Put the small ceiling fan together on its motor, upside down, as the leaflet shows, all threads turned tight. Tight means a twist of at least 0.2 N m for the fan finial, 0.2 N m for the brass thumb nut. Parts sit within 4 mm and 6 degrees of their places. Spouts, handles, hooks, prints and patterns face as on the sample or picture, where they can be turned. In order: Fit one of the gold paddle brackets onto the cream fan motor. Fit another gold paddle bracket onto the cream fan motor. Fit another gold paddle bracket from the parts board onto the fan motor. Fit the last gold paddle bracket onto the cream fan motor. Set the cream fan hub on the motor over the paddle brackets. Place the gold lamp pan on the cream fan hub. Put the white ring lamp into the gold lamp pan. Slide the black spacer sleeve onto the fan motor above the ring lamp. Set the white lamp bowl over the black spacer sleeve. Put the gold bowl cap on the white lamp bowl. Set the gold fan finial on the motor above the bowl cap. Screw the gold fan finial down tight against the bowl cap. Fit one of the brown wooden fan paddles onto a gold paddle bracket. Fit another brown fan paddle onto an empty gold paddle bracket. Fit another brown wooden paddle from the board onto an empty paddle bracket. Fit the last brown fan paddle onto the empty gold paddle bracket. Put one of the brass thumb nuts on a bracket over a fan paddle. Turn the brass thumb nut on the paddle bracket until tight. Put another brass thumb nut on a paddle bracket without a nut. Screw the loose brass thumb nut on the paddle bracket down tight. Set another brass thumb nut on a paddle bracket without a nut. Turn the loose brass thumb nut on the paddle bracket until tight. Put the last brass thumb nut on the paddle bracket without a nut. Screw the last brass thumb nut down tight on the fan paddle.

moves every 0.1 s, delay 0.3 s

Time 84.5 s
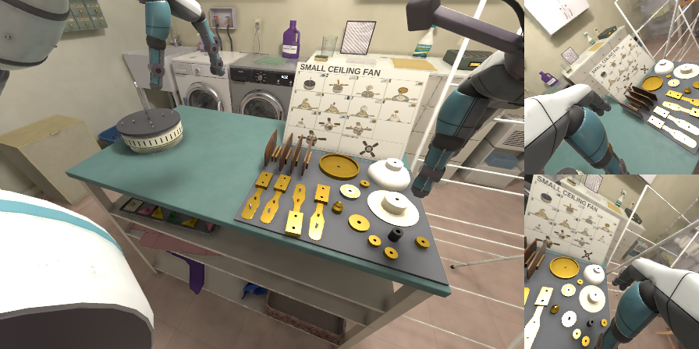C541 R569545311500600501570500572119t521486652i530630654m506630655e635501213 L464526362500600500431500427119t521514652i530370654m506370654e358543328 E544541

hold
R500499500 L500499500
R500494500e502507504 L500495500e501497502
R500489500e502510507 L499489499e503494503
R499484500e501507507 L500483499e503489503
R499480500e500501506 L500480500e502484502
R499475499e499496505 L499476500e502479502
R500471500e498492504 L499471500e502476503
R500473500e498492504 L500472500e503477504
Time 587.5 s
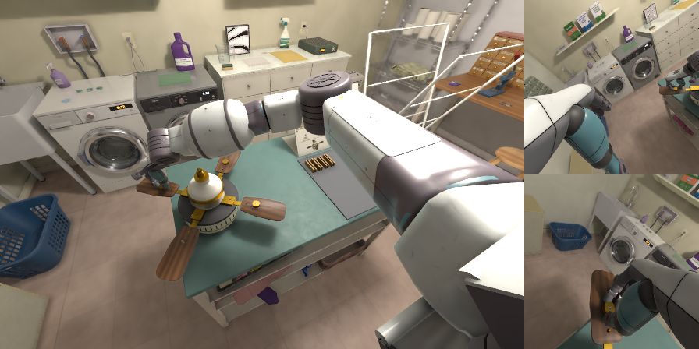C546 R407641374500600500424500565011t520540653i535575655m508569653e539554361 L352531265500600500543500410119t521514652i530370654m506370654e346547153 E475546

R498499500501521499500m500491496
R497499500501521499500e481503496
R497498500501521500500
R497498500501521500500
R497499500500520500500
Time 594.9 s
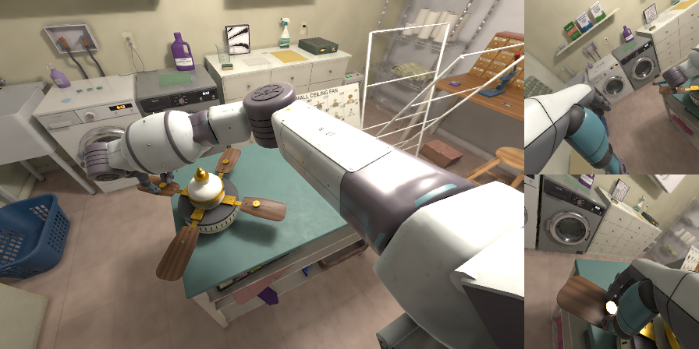C546 R407640374501600500524499597030t521533653i533583654m509583655e508557352 L352531265500600500543500410119t521514652i530370654m506370654e347547153 E475546

R500499501499474501500
R500500501499484501500
R500500501499492501500
hold
hold
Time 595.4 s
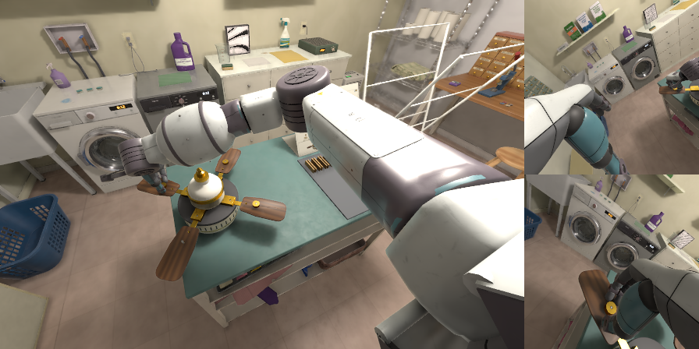C546 R407640374502600501460500591030t521533653i533583654m509583655e526550359 L352531265500600500543500410119t521514652i530370654m506370654e346547153 E475546

R500500501500501501500i500499500m500499500e501498500
R500501502500501502500t500504500i500496500m500495500e501498500
R500501502500502501500e500499500
R500501501500503500500i500496500m500495500
R500500500500504500500t500503500i500496500m500495500
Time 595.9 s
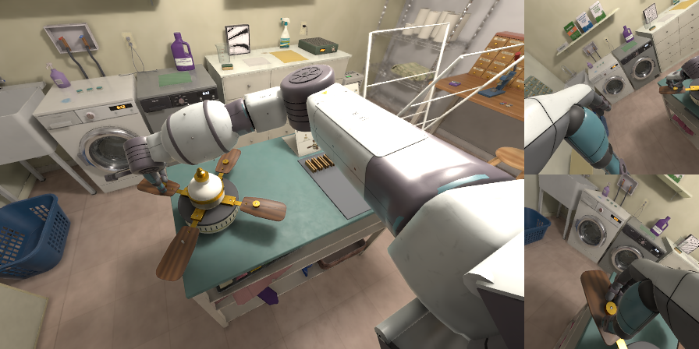C546 R407640374500600501456500590029t521533653i533582654m509583655e528550359 L352531265500600500543500410119t521514652i530370654m506370654e347547153 E475546

R499499500500506500500t500503500i500496500m500495500
R500499500500509500500t500499500i500495500m500495500
R500500499500512500500t500504499i500498499m500497498
R500500499500516500500t502517495i499493498m499492496
R499500499500519499500t503529490i498489495m499487493e481503495
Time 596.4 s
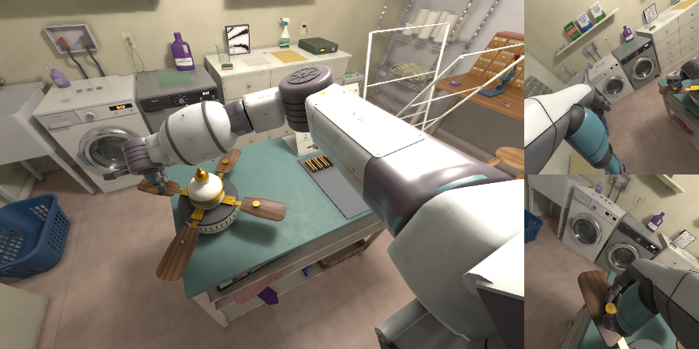C546 R407640374500600500463500593019t521536653i533577655m509576655e528550359 L352531265500600500543500410119t521514652i530370654m506370654e347547153 E475546

R499500499500521499500t504531489i498486495m499484493
R499499500500521499500
R499499500500521500500
R499500500500520500500t507528489e479504492
R499500500501521499500m499484492
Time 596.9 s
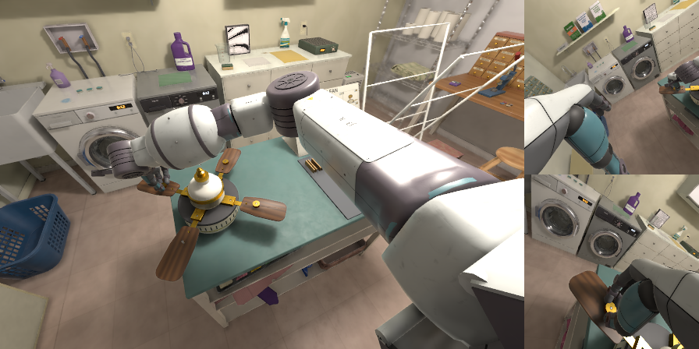C546 R407640374500600500492500600013t519540652i534574654m509574654e520553357 L352531265500600500543500410119t521514652i530370654m506370654e347547153 E475546

R500499500501521499500
R500500500500521499500
R500500501500521500500t511526490m498482491
R500501500500521500500e480506491
R501502500501521499500t512523492m498481491
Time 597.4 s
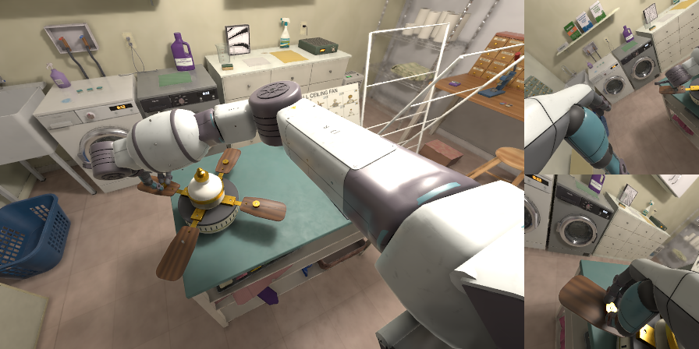C546 R407640375500600500528500596012t517542651i535573654m510576655e511556353 L352531265500600500543500410119t521514652i530370654m506370654e347547153 E475546

R500505499500521499500t506521492i498491497m499484493
R499505499500521499500
R499505499500521499500
R500505498500521499500
R500505498499521500500
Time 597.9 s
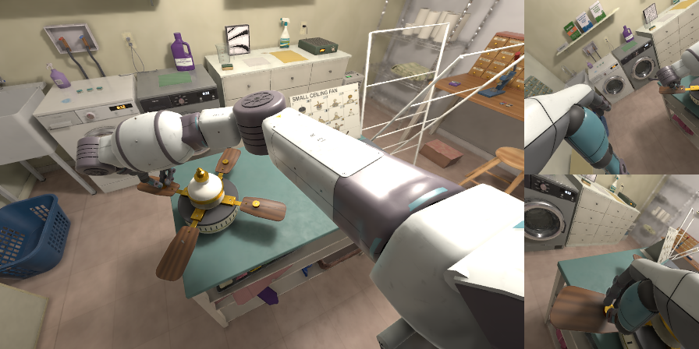C546 R407639375499600500560500580002t518548650i534567652m508573654e502559349 L352531265500600500543500410119t521514652i530370654m506370654e347547153 E475546

R500505498499520500500e483507489
R499505497499516500500
R499505497500511500500
R499505497500508500500
R499505497499507500500
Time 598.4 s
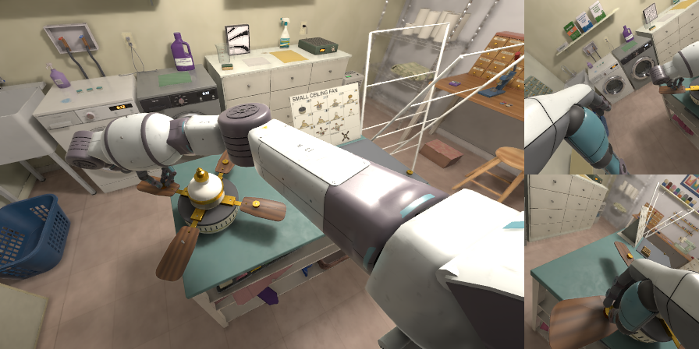C546 R407639375500600500584500554000t514549649i533565651m509574654e493564343 L352531265500600500543500410119t521514652i530370654m506370654e346547153 E475546

R499505497499507500500
R499505497499507500500
R499505497499506500500
R499505497499505500500
R499505497499505500500
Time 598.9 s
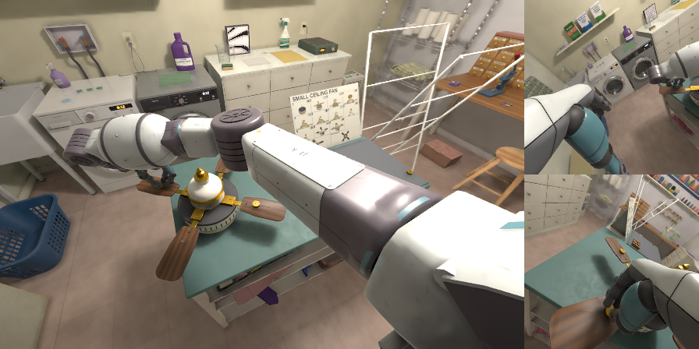C546 R407639375500600500590499543000t512549649i533565651m509574654e490565341 L352531265500600500543500410119t521514652i530370654m506370654e346547153 E475546

R499505497499505500500
R499505497499505501500
R499505497500505501500
R499505497499505500500
R499505497499505500500
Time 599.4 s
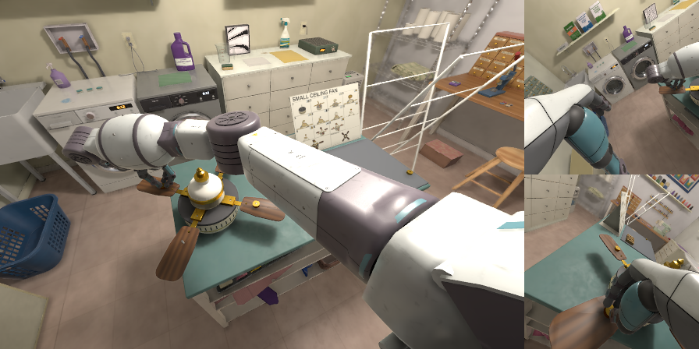C546 R407639375501600500594499535000t513550649i534565651m509574654e487566339 L352531265500600500543500410119t521514652i530370654m506370654e346547153 E475546

hold
hold
R500500500500500500500
hold
hold
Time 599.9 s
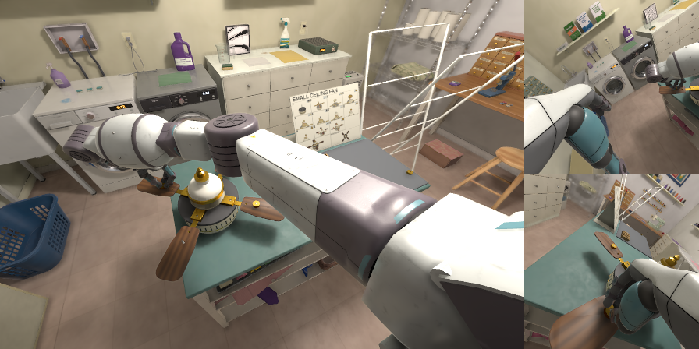C546 R407639375500600500596500528000t512551649i534565651m509574654e486566338 L352531265500600500543500410119t521514652i530370654m506370654e347547153 E475546

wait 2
Rt512519493
Rt511514495i499498499m499487494
Rt510500500i501507501m500497497
Rt507486504i502514503m500507500
Rt507483504i500515503m501509500
Rt505481504i499513502m501510501
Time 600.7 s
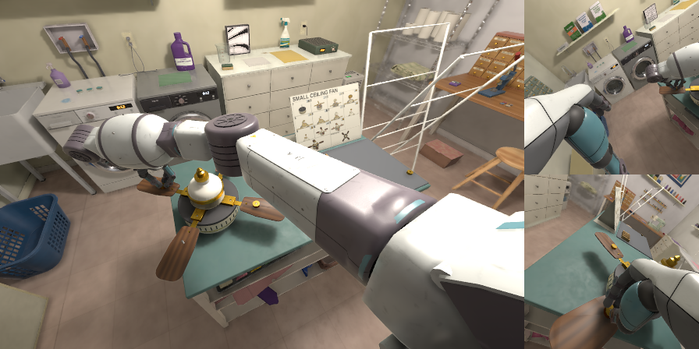C546 R407639375500600500596500529000t512550649i533565651m509574654e487566338 L352531265500600500543500410119t521514652i530370654m506370654e347547153 E475546

Rt504485503i499506501m500505501
Rt501496501m500501500
Rt499501500
Rt499504499
hold
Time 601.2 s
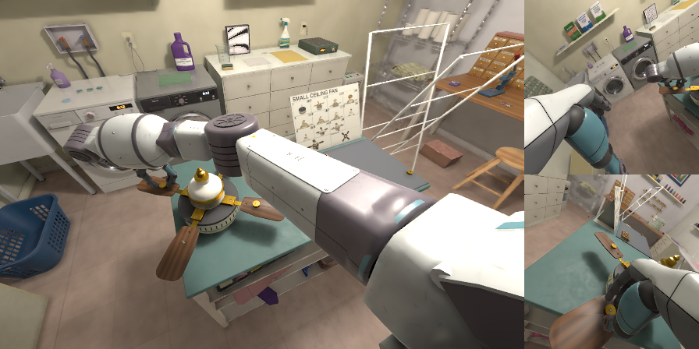C546 R407639375500600500596500528031t522531654i533582655m509583654e487566338 L352531265500600500543500410119t521514652i530370654m506370654e347547153 E475546

hold
hold
R499501499
R499500497499499500500
R499500497499498500500
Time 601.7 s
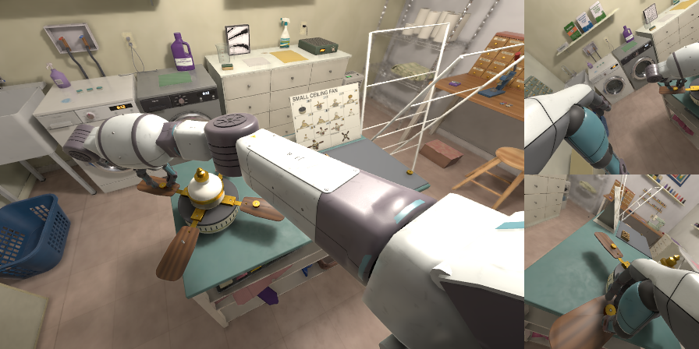C546 R407639375500600500596500528030t522533653i534583655m509583654e486566338 L352531265500600500543500410119t521514652i530370654m506370654e347547153 E475546

R500500498500497500500
R500501500500494500500e505495505
R500502500500489500500
R501502500500479500500
R501503500500469500500
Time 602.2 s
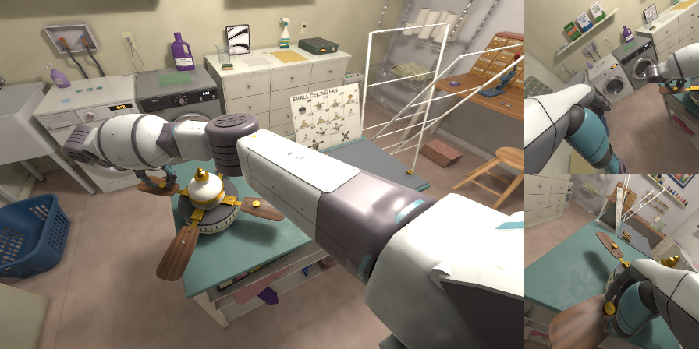C546 R406639374500600500595500531030t522533653i534583655m509583654e487566338 L352531265500600500543500410119t521514652i530370654m506370654e347547153 E475546

R501503500500459500500e532486521
R501502500500454501500
R501500500500449501500e545478526
R502501499499445501500
R501500499499446500500e550480522
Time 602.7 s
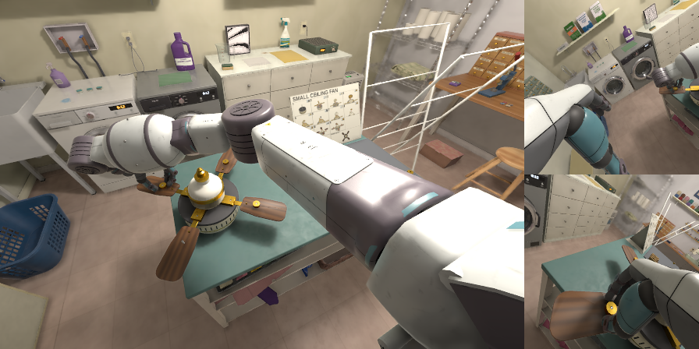C546 R406640374501600500568499573030t522533653i534583655m509583654e496562345 L352531265500600500543500410119t521514652i530370654m506370654e347547153 E475546

R501500500500453501500
R501499500500465501500e535488512
R501501500499477501500
R499499501499487501500
hold
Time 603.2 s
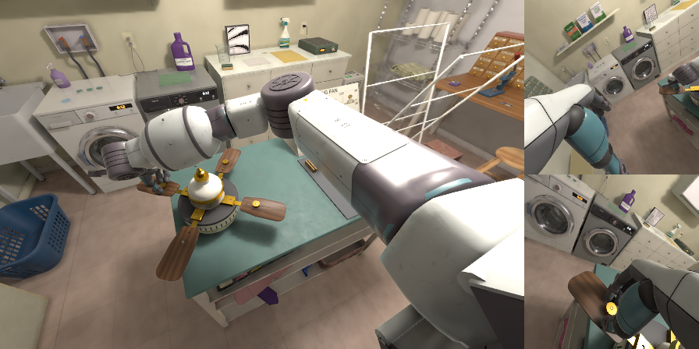C546 R406640374501600501493499600030t522533653i534583655m509583654e517553356 L352531265500600500543500410119t521514652i530370654m506370654e346547153 E475546

hold
hold
R501501500500501501500i500498500
R501501501500502501500t499503500i500495500m500496500
Rt499504500i500494500m500495500
R500500500499503500500t500504500i500494500
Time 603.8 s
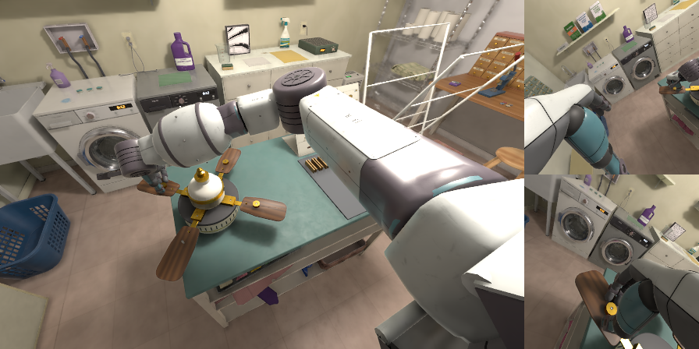C546 R407640374500600500471500596029t522533653i534583655m509583654e524551358 L352531265500600500543500410119t521514652i530370654m506370654e347547153 E475546

R500500500499504500500t500504500i500494500m500495500
R500500500500506500500t500504500i500498499m500495500
R500500499500508500500t500499500m500495500
R500501499500512500500t500501500i499497499m500499500e488501496
R500501499500515500500t502512497i498490498m499495497
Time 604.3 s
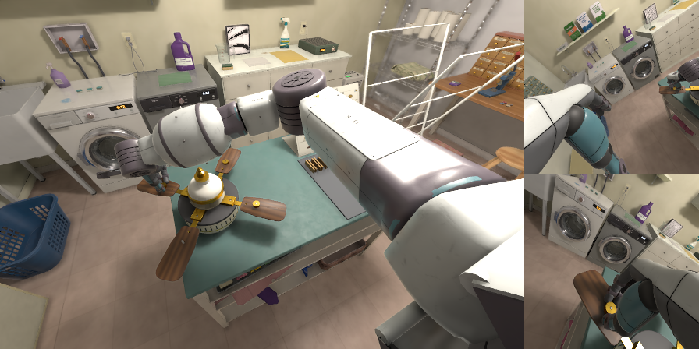C546 R407640374500600500475500597020t521537653i534577655m509578654e524552358 L352531265500600500543500410119t521514652i530370654m506370654e347547153 E475546

R499500499500518499500t503525492i498485496m499489495
R499501499500520499500t504533488i497482494m499485493
R499500499500520499500e479505493
R500500500500520500500t505531488m499485493
R500500500500520499500
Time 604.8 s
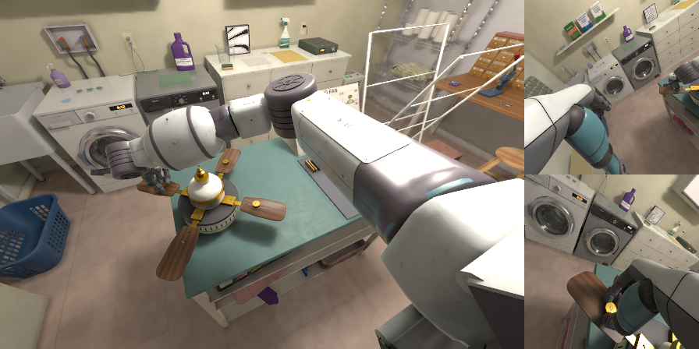C546 R407641374499600500497500600016t521539653i534574655m509575654e518554356 L352531265500600500543500410119t521514652i530370654m506370654e347547153 E475546

R500500500500521499500t508530488
R500500500500521499500
R501500500500520499500e481505491
R501500500500520499500t512529489m499484492
R501500499500521499500
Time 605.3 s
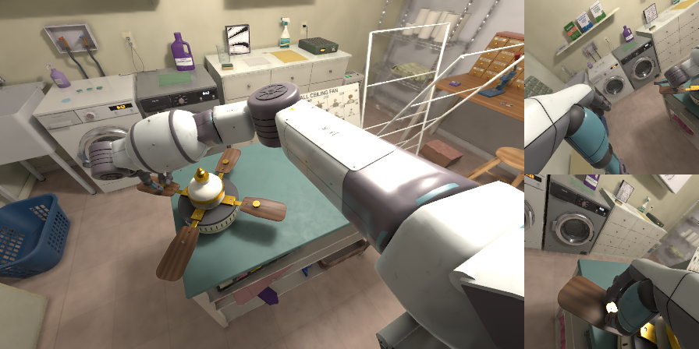C546 R407641374500600500532501595012t516541652i534572654m509575654e509557352 L352531265500600500543500410119t521514652i530370654m506370654e347547153 E475546

R502500499500520500500t515529489m499482492
R502500499500516500500
R501499499500499500500
Rt516529489
hold
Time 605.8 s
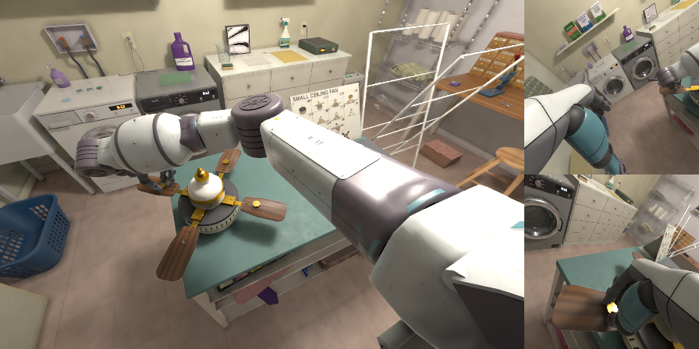C546 R406641374500600500562501578011t514542652i534571654m509577654e501561347 L352531265500600500543500410119t521514652i530370654m506370654e347547152 E475546

R501500500
Rt516529489i496485494
hold
hold
R500500498
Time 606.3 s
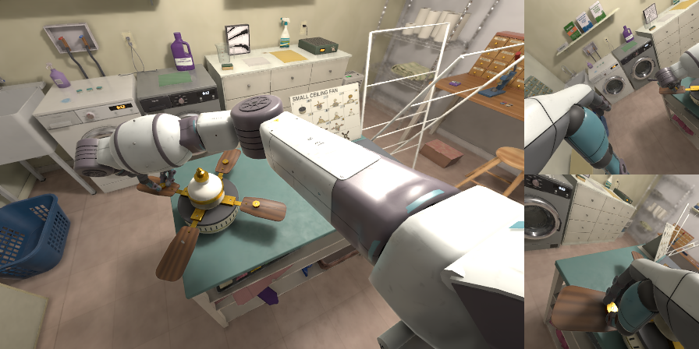C546 R406641374499600500561500579012t516542652i535571654m509576654e500561347 L352531265500600500543500410119t521514652i530370654m506370654e347547152 E475546

R500500497t516530488
R500500496
R500500496
R500500495
hold
Ri496483493m499480490
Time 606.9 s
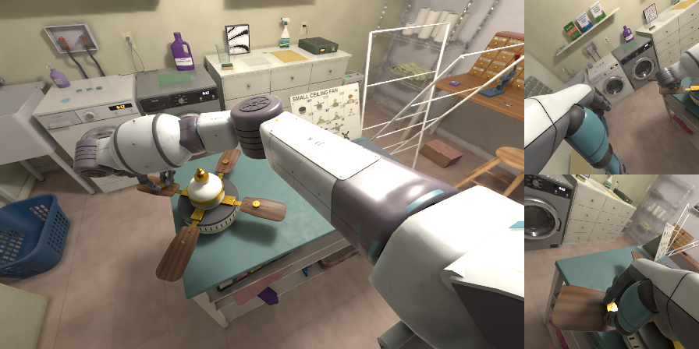C546 R406641374500600500561500579012t519542652i535572655m509577655e501561347 L352531265500600500543500410119t521514652i530370654m506370654e347547152 E475546

R500500499t515528489
hold
hold
hold
hold
hold
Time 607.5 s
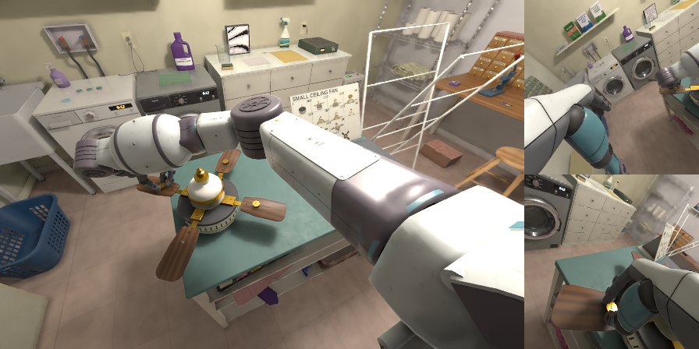C546 R406641374500600500561500579012t519542652i536572655m510577655e500561347 L352531265500600500543500410119t521514652i530370654m506370654e347547152 E475546

Rt515529488
R499500498
R499500497
hold
R499500496
Rt516529488i494483493
R500500499500500500500
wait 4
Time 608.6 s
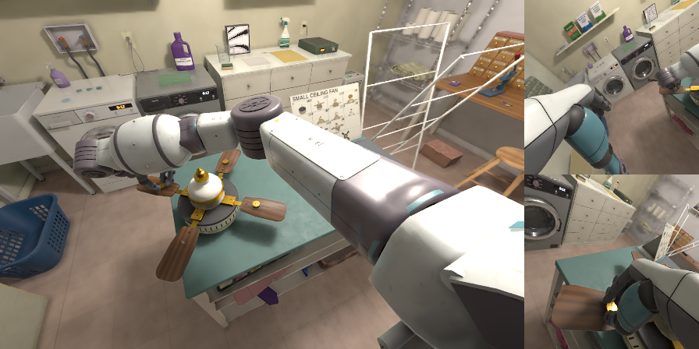C546 R406641374500600500561500579013t520542652i535572655m510577654e501561347 L352531265500600500543500410119t521514652i530370654m506370654e347547152 E475546

Rt506526490m498480490
R500499496499501500500t489517493i498488495m499486494
R500499499500500500500i499488495
Ri499487495m499489496
Rt489516494m499488495
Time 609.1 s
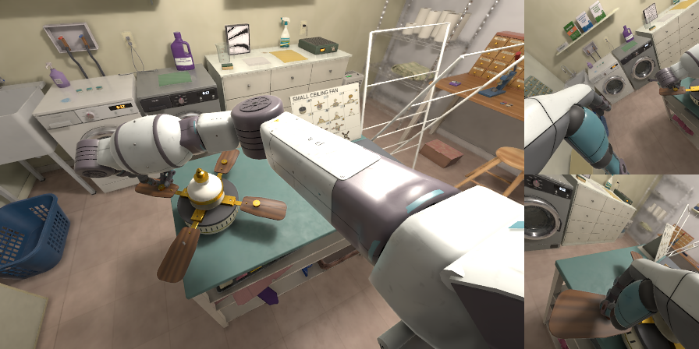C546 R406641374500600500561500579000t538555648i532568653m509570652e501562347 L352531265500600500543500410119t521514652i530370654m506370654e347547152 E475546

Rt489516493i498486495
Rt489517493m499488494
Ri497484494m499487494
hold
Rt492514494m500489495
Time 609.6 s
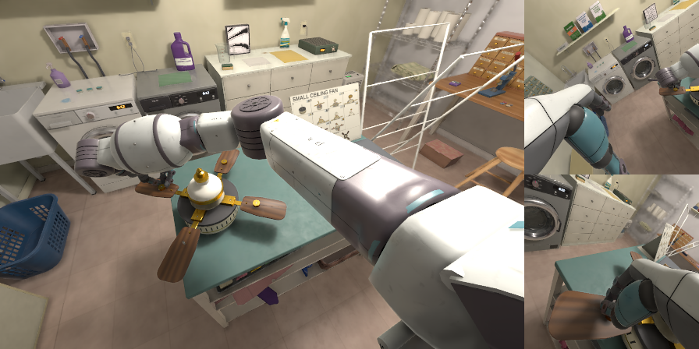C546 R406641375500600501561500579000t537556648i534569654m509569653e501562348 L352531265500600500543500410119t521514652i530370654m506370654e347547152 E475546

R499500496499500500500t491505498i498492497m500496497
R498499495499501500500t490485503i500508500m501509500
Rt489471504i500514501m500517501
Rt488468505i501518501
Rt486466506i500513501m500512502
Rt488483502i500506500m500505501
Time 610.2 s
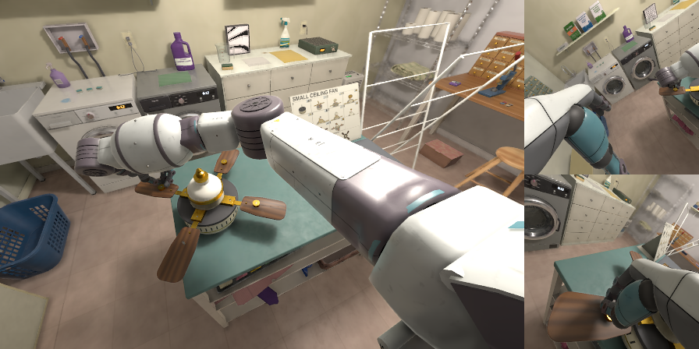C546 R406641375499600500562500578000t537557648i533571655m509570653e501562347 L352531265500600500543500410119t521514652i530370654m506370654e347547152 E475546

Rt495499500m500502500
Rt499506500
Ri500499500
R500499500t501504500
R500494499i500499499
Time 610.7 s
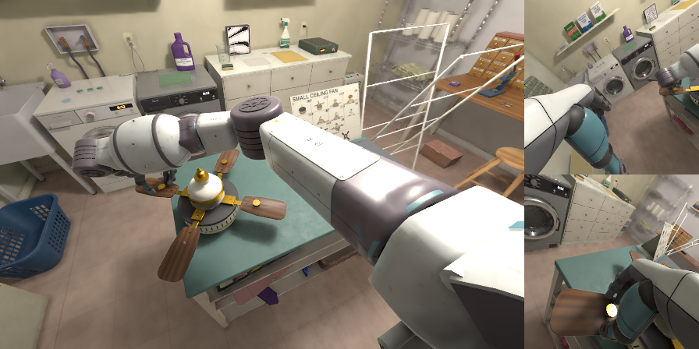C546 R406640374499600500562500578045t520522653i534588655m509587655e500562348 L352531265500600500543500410119t521514652i530370654m506370654e347547153 E475546

R500488500t500502500i500499499
R500484502
R502484506500499500500
R510488513500496500500
R522492521500493500500e528489515
